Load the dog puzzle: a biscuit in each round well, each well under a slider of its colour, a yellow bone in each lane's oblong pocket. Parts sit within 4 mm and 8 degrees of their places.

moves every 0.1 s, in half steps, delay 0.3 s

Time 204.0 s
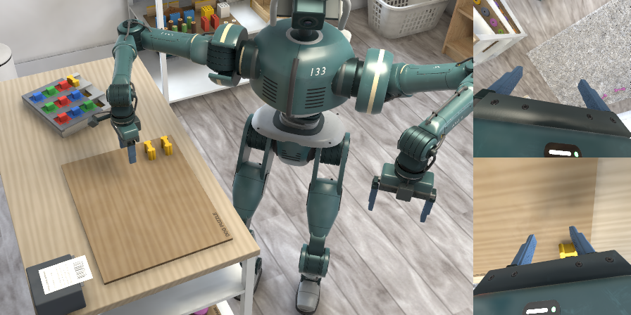C543 R423795568500600500450500587066e420738644 L598755482501600500596499473110e650692536

B485512493
B475521489
B471525487
B472524487
B479518490
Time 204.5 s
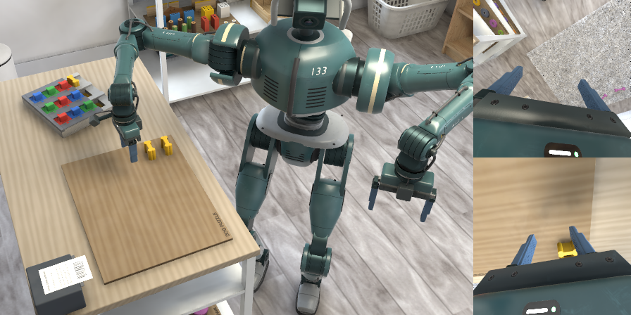C543 R426795572500600500452500587066e427738650 L600755484501600500596499472110e654692539

B490509495
hold
hold
hold
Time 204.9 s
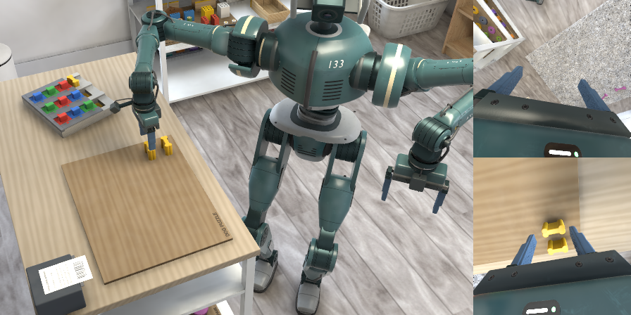C543 R438794585500600500454500589066e439738661 L609755490501600500595499468110e662692542

hold
hold
hold
R499516499
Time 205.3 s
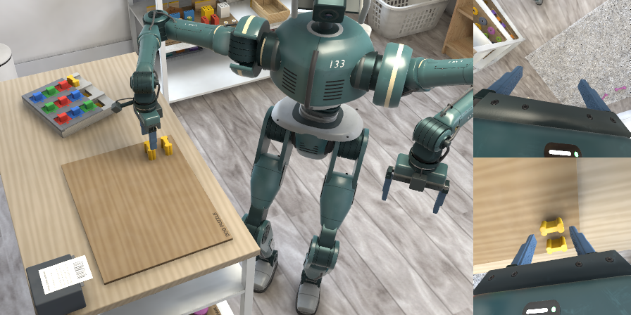C543 R437795584500600500454500589066e438738660 L608755490501600500595499468110e662692542

R499532499499502501500
R499538499
R497534500500502500480
R499520501
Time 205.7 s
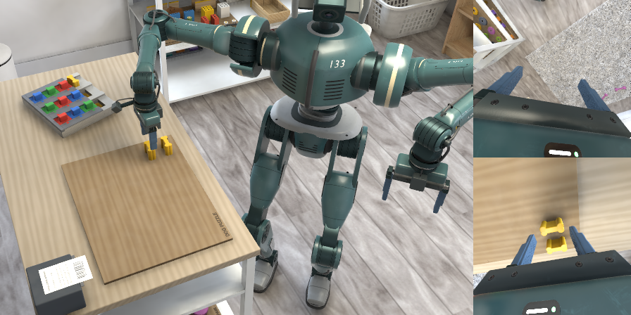C543 R437797584500600500455500589066e438738660 L608755490501600500595499468110e662692542

R500508500
R500502500
R500502500
hold
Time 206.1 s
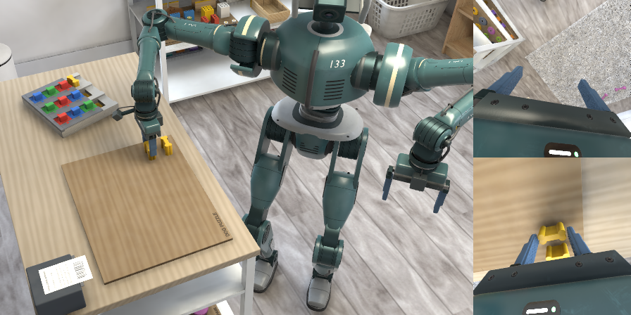C543 R437803584500600500456500590052e438737659 L608755490501600500595499468110e662692542

R500502500500500500494
R500498500
R500480500
R496458504
R481440520499496501500
R465436541500492503500
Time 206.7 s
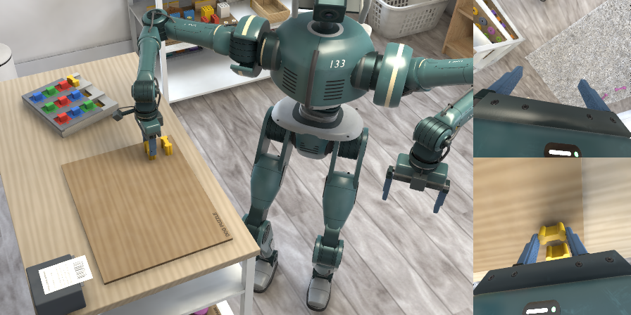C543 R437801584500600500456500590051e438737659 L608755490501600500595499468110e662692542

R447450560500492503500e531526548
R436472571500492503500
R430490577500492503500
R430498580502492504500
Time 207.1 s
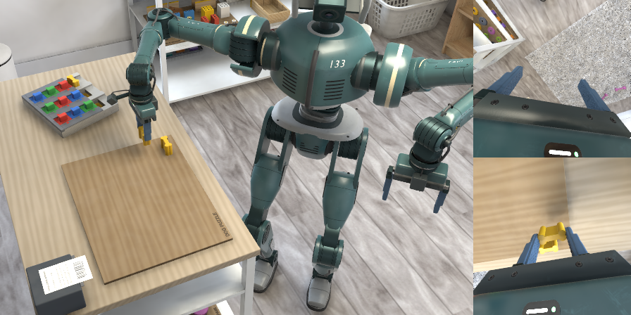C543 R429789592498600499452500588051e442740667 L608755490501600500595499468110e662692542

R430498580500490506500e534514537
R429500579500490506500e529514530
R429500579500492506500e523512522
R430500580500492506500
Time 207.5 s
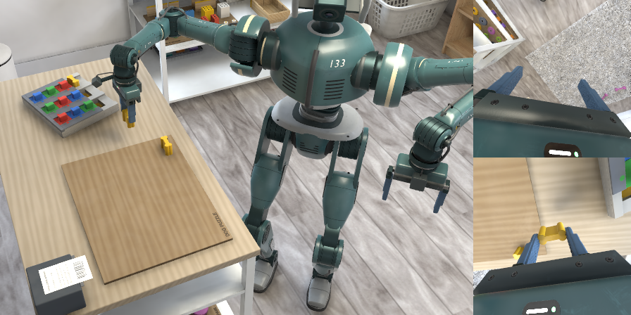C543 R414787608496600498446499584051e450744677 L608755490501600500595499468110e662692542

R430498580500492506500
R429498579500492503500e507500507
R430500577500490503500
R430500577500490506500
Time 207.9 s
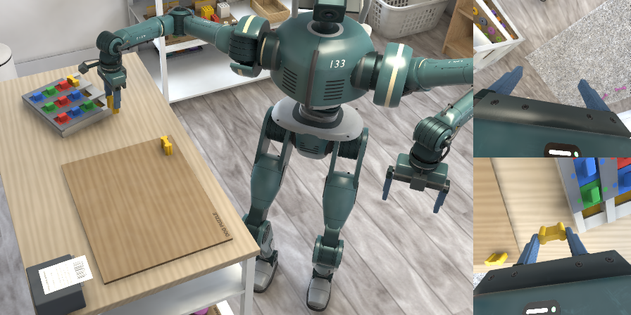C543 R399787625492600497441498581051e455745681 L608755490501600500595499468110e662692542

R429500579500492506500e496496496
R432502576500492506500e490498490
R436510569500490506500e487496488
R444516560500490506500e485496486
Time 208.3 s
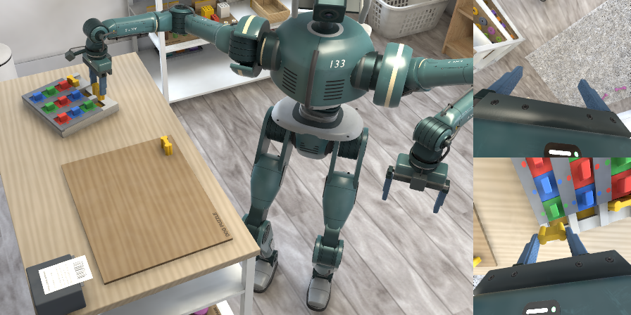C543 R382788644490599496435497576051e454744681 L608755490501600500595499468110e662692542

R462520541500492506500
R478522521500492506500
R489514506500494503500
hold
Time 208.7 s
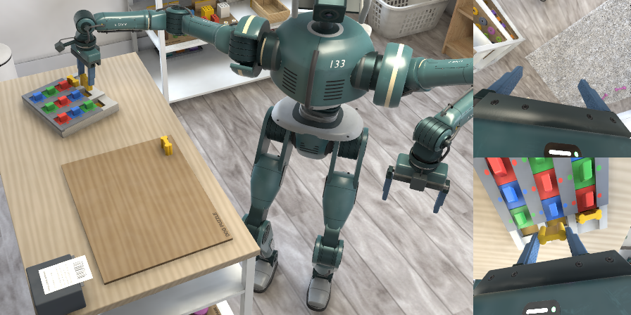C543 R372791655487599495431495572051e452744679 L608755490501600500595499468110e662693542

hold
hold
hold
R503514500
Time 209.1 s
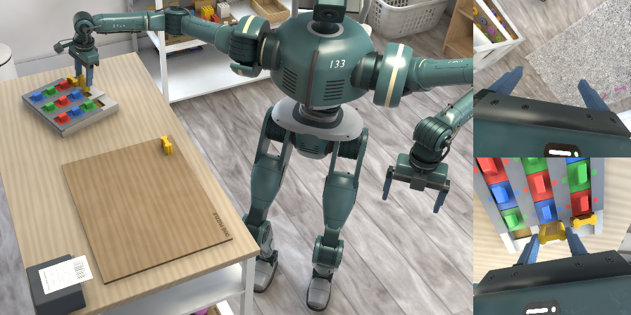C543 R371792656486599494429494570051e451744678 L608755490501600500595499468110e662692542

R504526501497500500500
R503524500
R501516499
R503512497
R506512500
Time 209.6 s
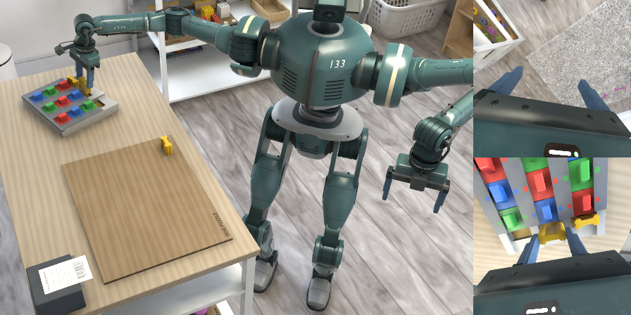C543 R371796656486599493429495571051e452745679 L608755490501600500595499468110e662692542

R503510500501500493500
R497512497505500486500
R494518497508500480500
R494520497508500480500
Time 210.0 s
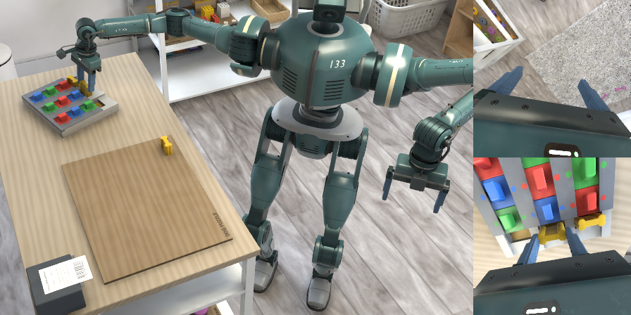C543 R372799656486599493429495571051e452745679 L608755490501600500595499468110e662692542

hold
R500502500503500497500
hold
hold
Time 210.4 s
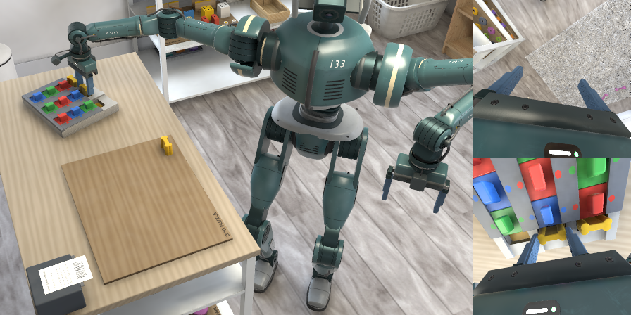C543 R371802655500600498429501570051e445743671 L608755490501600500595499468110e662692542

R500500500500500500510
R500500500500500500508
hold
hold
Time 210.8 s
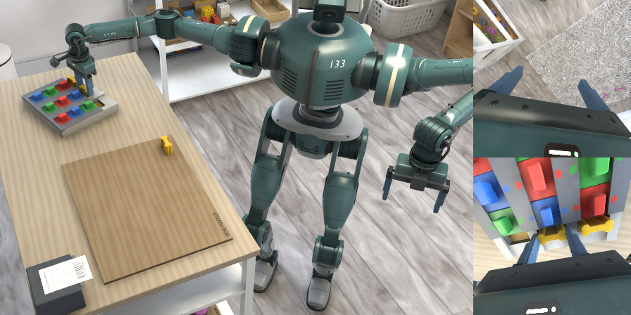C543 R371802655500600499429501570051e445743671 L608755490501600500595499468110e662692542

R500498500
R501480499
R507462493e504498507
R532462472500504500500e521504525
R558474450500508500507e531510537
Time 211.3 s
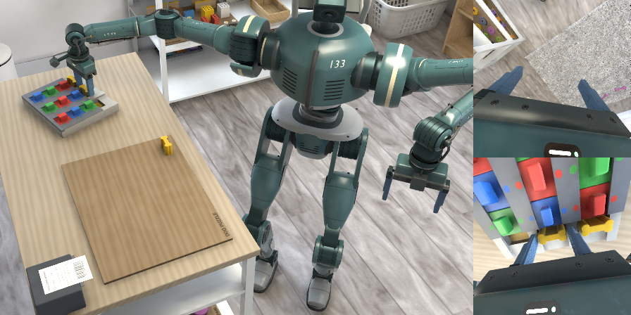C543 R371802655500600499429501570059e445742671 L608755490501600500595499468110e662692542

R574486438500508500500e537514540
R578494434500508500500e532512533
R581498431500508500500e525512523
R581500431499510499500e522512518
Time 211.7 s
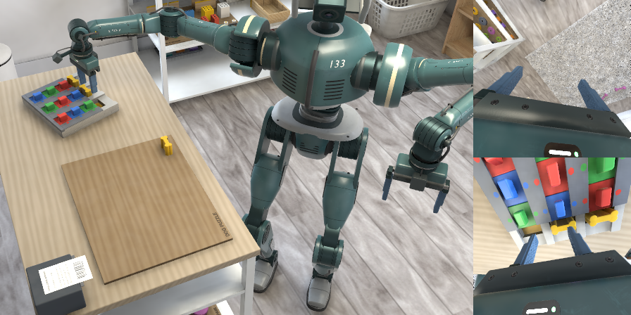C543 R379795648499600499432500573065e451744678 L608755490501600500595499468110e662693542

R580502432499510499500e515510511
R580504432500508497500e509510505
R580502429500508497500e503504503
R580502429499508499500e499502499
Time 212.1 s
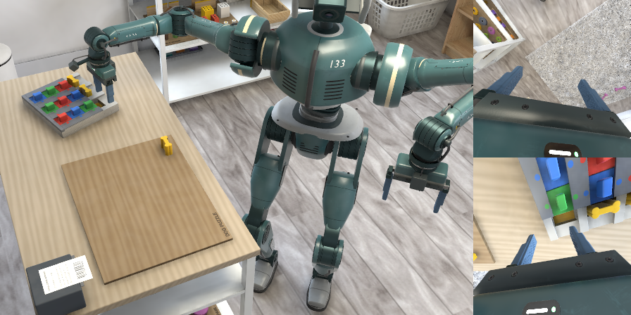C543 R397794634499600499436500577066e456746682 L608755490501600500595499468110e662692542

R580502432500508500500e494502495
R578500431499508499500e488502489
R580500429500510497500e478498480
R580500429500510497500e472496474
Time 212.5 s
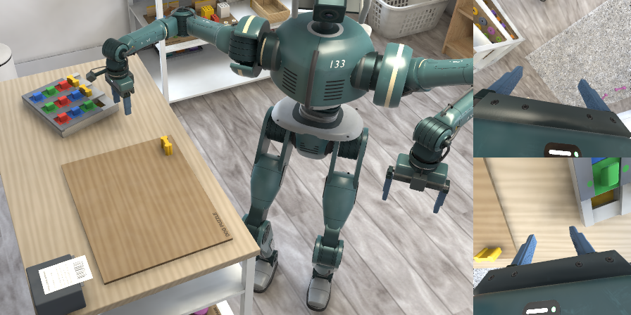C543 R414794620499600499441500581066e456747682 L608755490501600500595499468110e662693542

R580502432499508499500e469492468
R580502432499508499500e463490460
R573502437500508500500
R563500444500508500500
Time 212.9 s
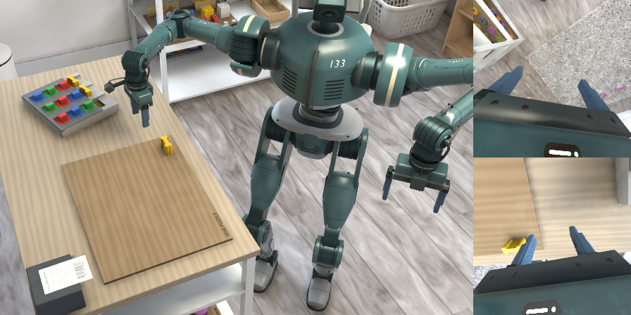C543 R431794605500600500447500585066e451746677 L608755490501600500595499468110e662692542

R548502457499508499500
R532502472499508499500
R515502487
hold
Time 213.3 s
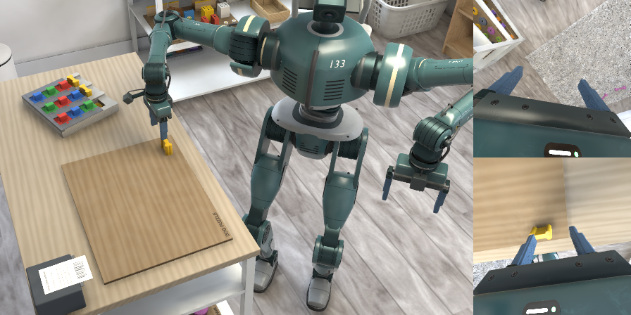C543 R446794593499600500452500588066e443742667 L608755490501600500595499468110e662692542

R500500500
hold
hold
hold
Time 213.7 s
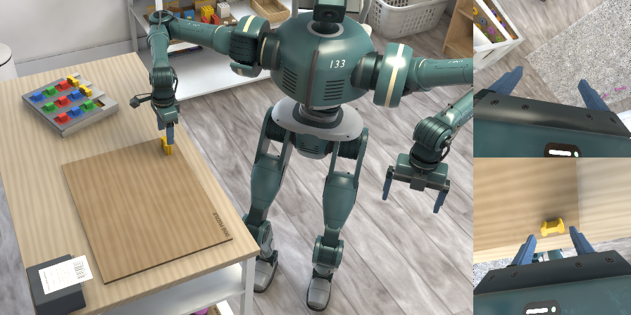C543 R449795590500600500454500589066e441741666 L608755490501600500595499468110e662692542

hold
R499500499
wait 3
R501516501500502500500
R501532501
R500538500
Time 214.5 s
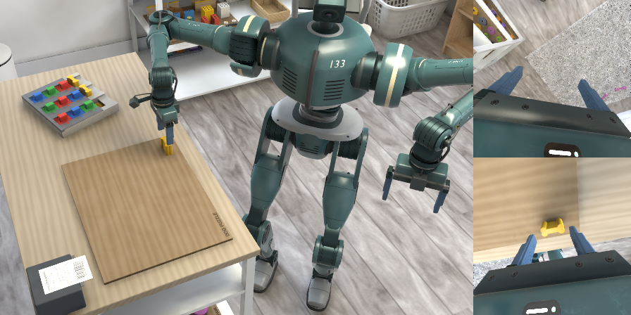C543 R449795590500600500454500589066e441741665 L608755490501600500595499468110e662692542

R500532500497500500480
R500520500
R500510500500500500500e500504500
Re498504496
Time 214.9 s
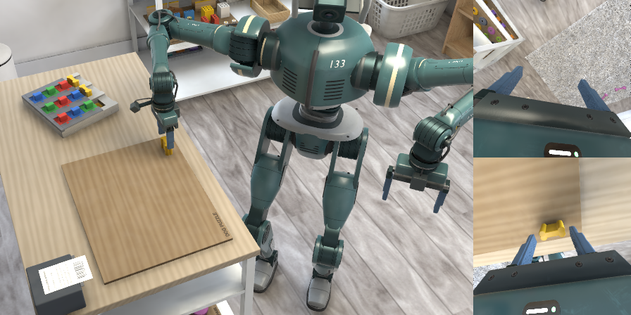C543 R449801590500600500455500589066e441741666 L608755490501600500595499468110e662692542

hold
hold
R500504500500500500494
R500500500
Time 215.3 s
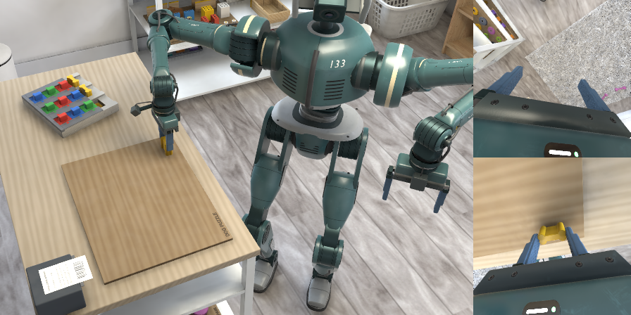C543 R449802590500600499455501589051e441741665 L608755490501600500595499468110e662693542

R499482501
R496460504
R482440516500496503500
R463434531500492503500e522520526
R442448547500492503500e532526539
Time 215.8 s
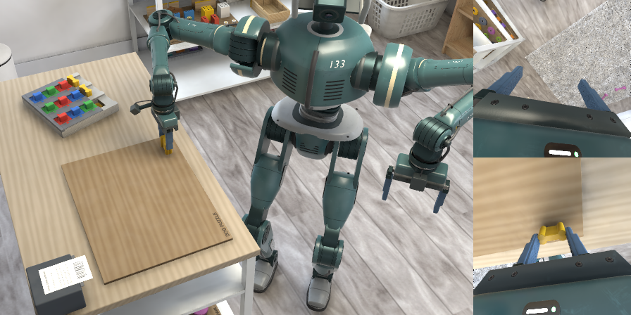C543 R449798590500600499455501589051e442741666 L608755490501600500595499468110e662693542

R428470559500492503500
R422486566500490506500e541502550
R420494568500490506500
R420498568500490506500
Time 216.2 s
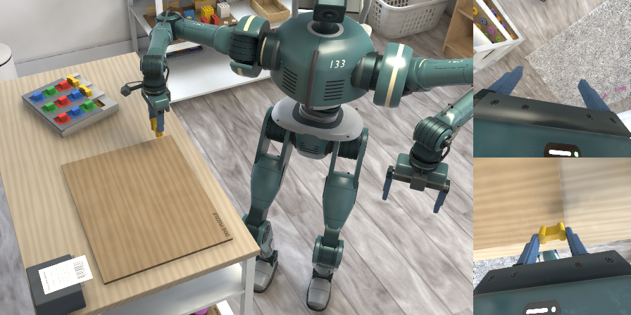C543 R437788599498600498450501587051e448746674 L608755490501600500595499468110e662692542

R422500566500490506500
R422500566500490506500e522506518
R420500565500490506500e516508512
R422500566500490506500e510504507
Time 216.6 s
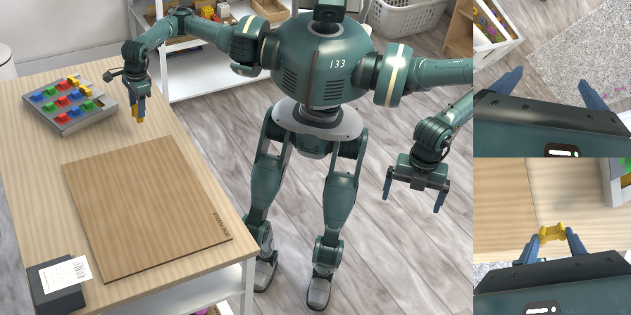C543 R420787614494600497443499582051e456745682 L608755490501600500595499468110e662692542

R423500565500490506500e506498505
R422502566500490506500e501498501
R423506565500490506500e499498499
R430512558500490506500e493494496
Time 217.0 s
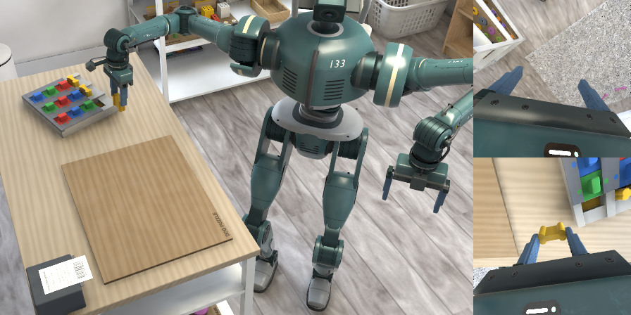C543 R403787627491600496438497578051e458746684 L608755490501600500595499468110e662692542

R438518549500490506500e490496493
R459524533500490506500e496504496
R478524515500492506500
R492516506
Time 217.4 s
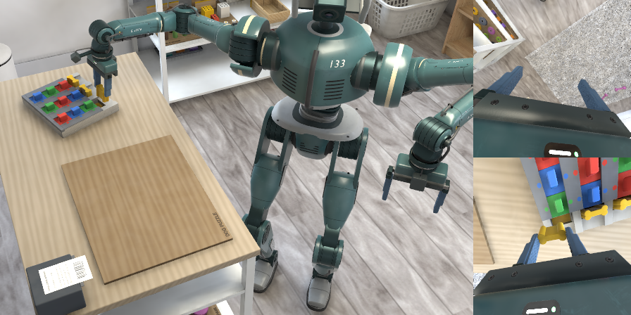C543 R388790640488599495432496573051e457745684 L608755490501600500595499468110e662693542

R497506500499498501500
hold
R501500499
R501500499
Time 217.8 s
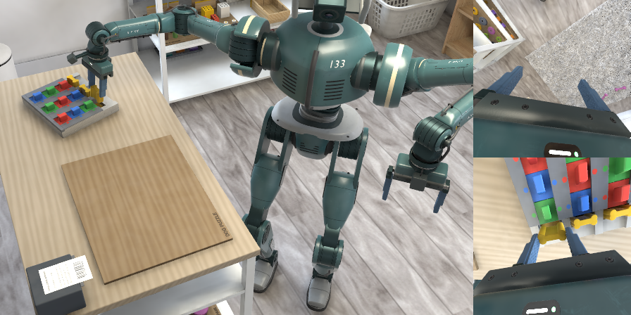C543 R385793642486599494429494571051e457746684 L608755490501600500595499468110e662693542

R503510500
R504520501497498500500
R503520500
R501514499
R503512500
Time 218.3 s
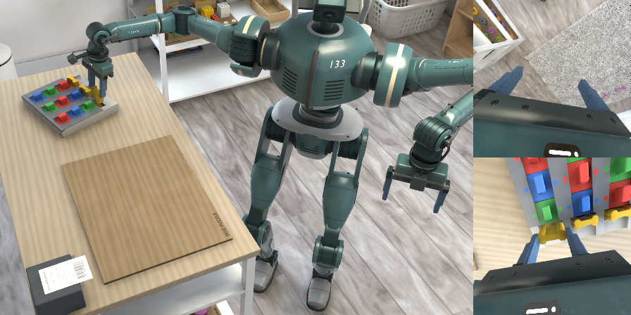C543 R385795642486599494429494570051e458747684 L608755490501600500595499468110e662693542

R506510500
R503510500504500493500
R499512499507500484500
R494518497508500480500
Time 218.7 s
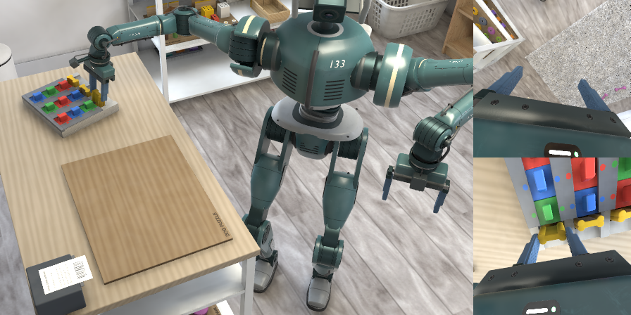C543 R386798642486599493429495570051e459747685 L608755490501600500595499468110e662693542

R494520497506500481500
R497512500504500490500
R500502500501500496500
hold
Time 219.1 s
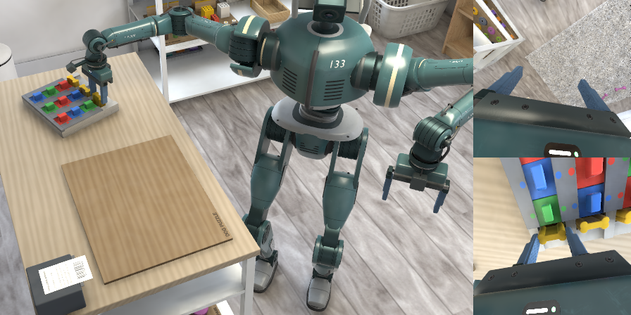C543 R385801642497600497428500570051e452745679 L608755490501600500595499468110e662693542

hold
R500500500500500500510
R500500500500500500508
hold
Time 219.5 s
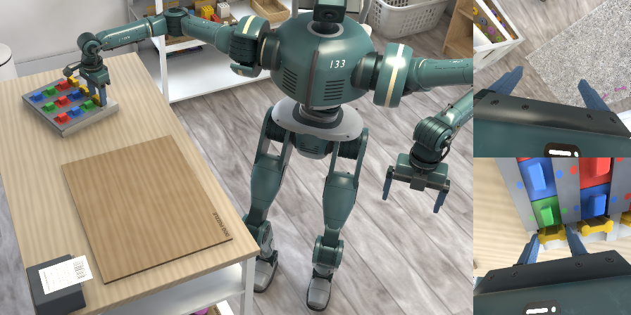C543 R385802642500600498429501570051e451744678 L608755490501600500595499468110e662693542

hold
R500496500
R500480500e499502499
R500460500500500500531
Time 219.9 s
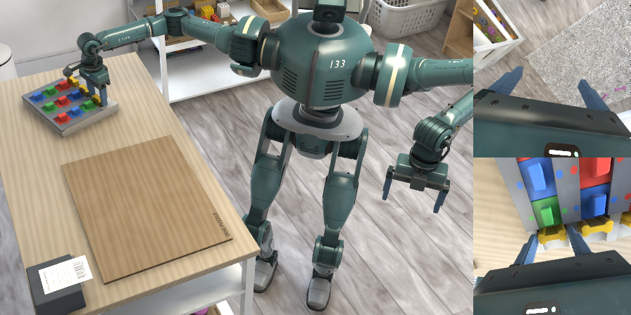C543 R385802641500600498428501570059e451744678 L608755490501600500595499468110e662693542

R500434500
R500414500e493486496
R499410499e493486493
R499418499e491470495
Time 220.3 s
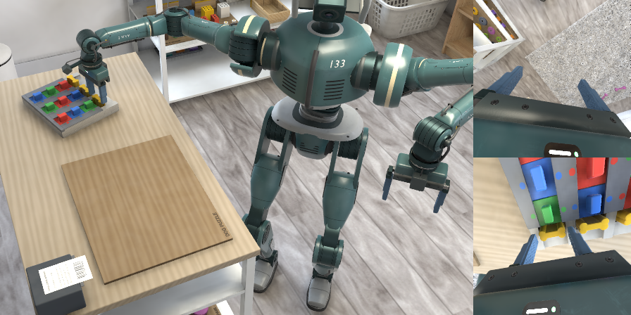C543 R385796642500600498429501570069e451743679 L608755490501600500595499468110e662692542

R499440499e496464499
R501462499e497468500
R501480499500500500500
R500494500
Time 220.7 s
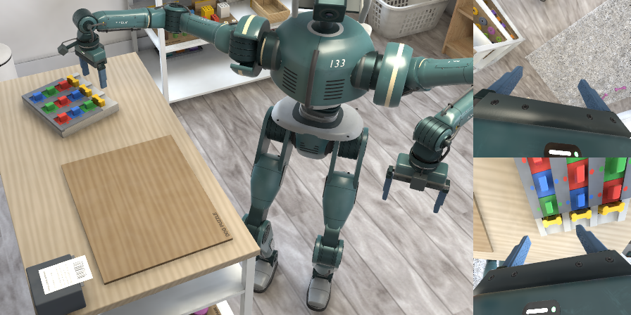C543 R385778642500600498428501570090e450738678 L608755490501600500595499468110e662692542

hold
hold
hold
hold
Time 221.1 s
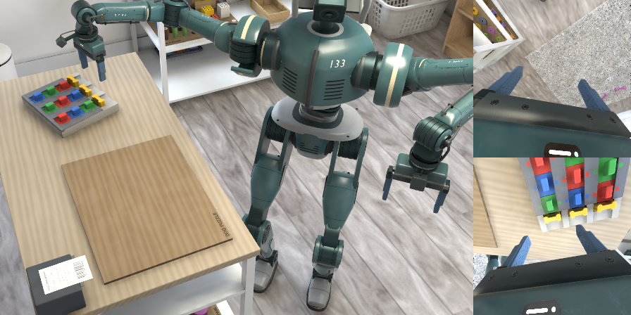C543 R385774642500600498428501570090e450735678 L608755490501600500595499468110e662692542

hold
hold
hold
hold
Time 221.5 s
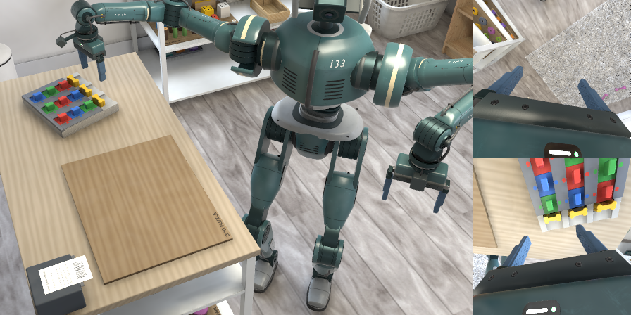C543 R385774642500600498428501570090e450736678 L608755490501600500595499468110e662692542

hold
hold
hold
hold
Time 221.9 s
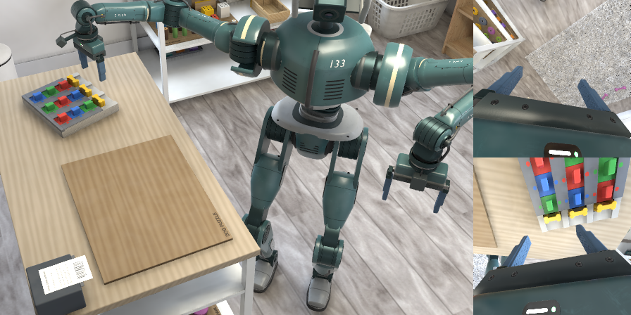C543 R385774642500600498428501570090e450736678 L608755490501600500595499468110e662692542

done
